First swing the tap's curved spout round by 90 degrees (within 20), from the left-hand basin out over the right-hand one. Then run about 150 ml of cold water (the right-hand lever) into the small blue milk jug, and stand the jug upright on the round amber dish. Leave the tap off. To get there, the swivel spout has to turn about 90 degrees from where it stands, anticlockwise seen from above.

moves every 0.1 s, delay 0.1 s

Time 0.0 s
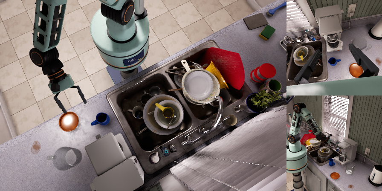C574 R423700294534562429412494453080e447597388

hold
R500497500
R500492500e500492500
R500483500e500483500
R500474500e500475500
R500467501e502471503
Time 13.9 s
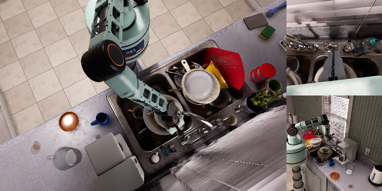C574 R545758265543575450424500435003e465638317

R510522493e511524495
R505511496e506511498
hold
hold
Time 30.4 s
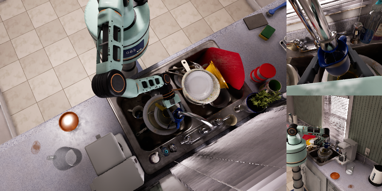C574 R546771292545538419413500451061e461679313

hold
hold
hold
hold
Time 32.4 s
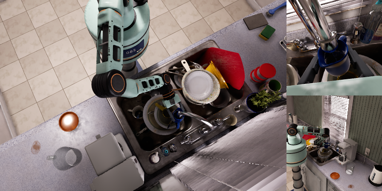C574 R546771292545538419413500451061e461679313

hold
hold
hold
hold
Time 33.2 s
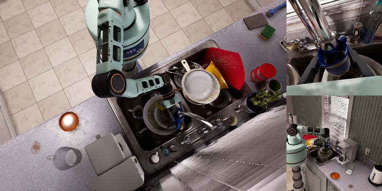C574 R546771292545538419413500451061e461679313

hold
hold
hold
hold
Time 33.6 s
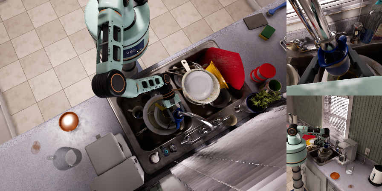C574 R546771292545538419413500451061e461679313

hold
hold
hold
hold
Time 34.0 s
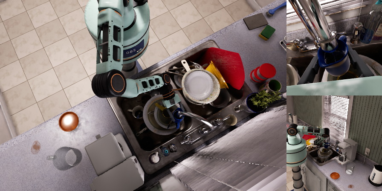C574 R546771292545538419413500451061e461679313

hold
hold
hold
hold
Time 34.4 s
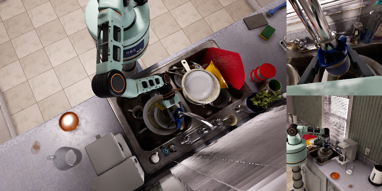C574 R546771292545538419413500451061e461679313

hold
hold
hold
hold
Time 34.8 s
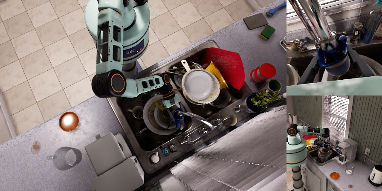C574 R546771292545538419413500451061e461679313

hold
hold
hold
hold
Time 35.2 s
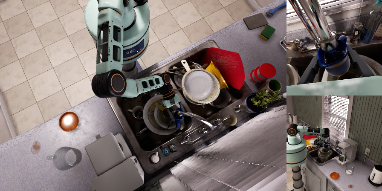C574 R546771292545538419413500451061e461679313

hold
hold
hold
hold
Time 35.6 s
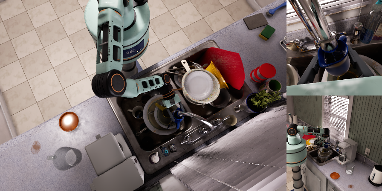C574 R546771292545538419413500451061e461679313

hold
hold
hold
hold
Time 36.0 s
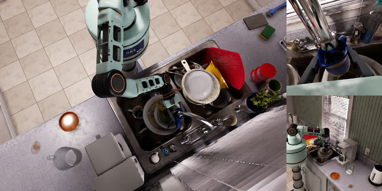C574 R546771292545538419413500451061e461679313

hold
hold
hold
hold
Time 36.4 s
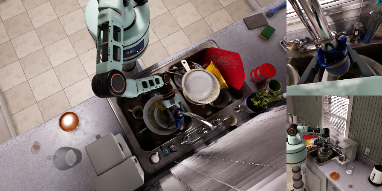C574 R546771292545538419413500451061e461679313

hold
hold
hold
hold
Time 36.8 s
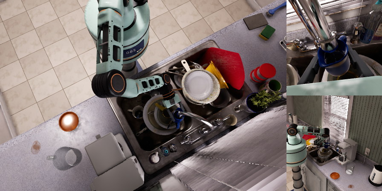C574 R546771292545538419413500451061e461679313

hold
hold
hold
hold
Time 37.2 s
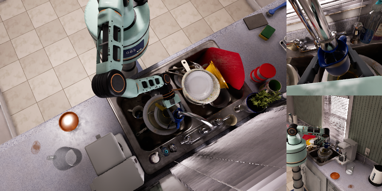C574 R546771292545538419413500451061e461679313

hold
hold
hold
hold
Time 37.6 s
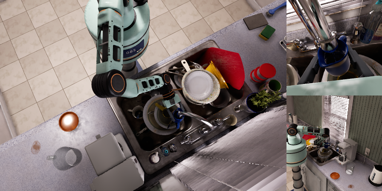C574 R546771292545538419413500451061e461679313

hold
hold
hold
hold
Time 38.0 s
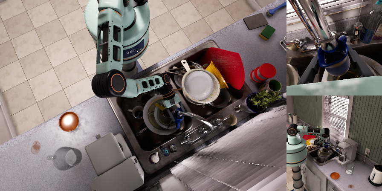C574 R546771292545538419413500451061e461679313

hold
hold
hold
hold
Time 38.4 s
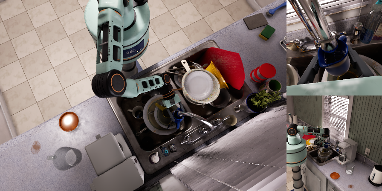C574 R546771292545538419413500451061e461679313

hold
hold
hold
hold
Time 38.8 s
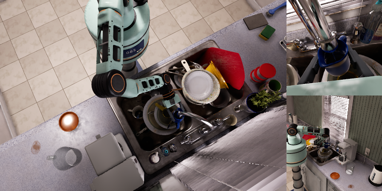C574 R546771292545538419413500451061e461679313

hold
hold
hold
hold
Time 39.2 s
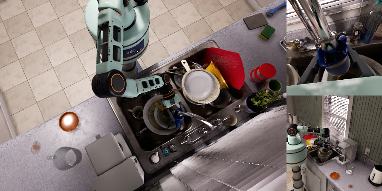C574 R546771292545538419413500451061e461679313

hold
hold
hold
hold
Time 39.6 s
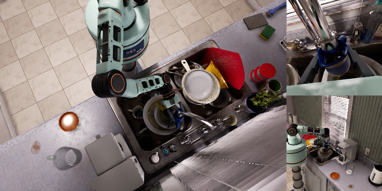C574 R546771292545538419413500451061e461679313

hold
hold
hold
hold
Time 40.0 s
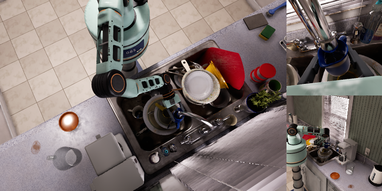C574 R546771292545538419413500451061e461679313

hold
hold
hold
hold
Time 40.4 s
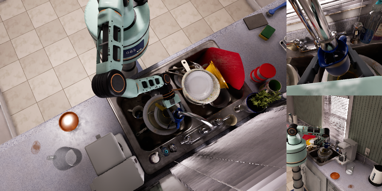C574 R546771292545538419413500451061e461679313

hold
hold
hold
hold
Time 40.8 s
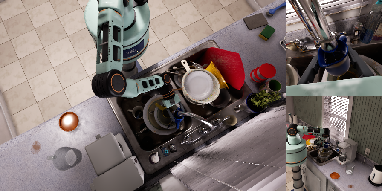C574 R546771292545538419413500451061e461679313

hold
hold
hold
hold
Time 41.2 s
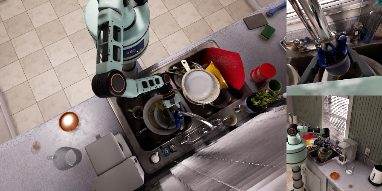C574 R546771292545538419413500451061e461679313

hold
hold
hold
hold
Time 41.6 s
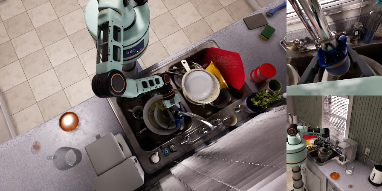C574 R546771292545538419413500451061e461679313

hold
hold
hold
hold
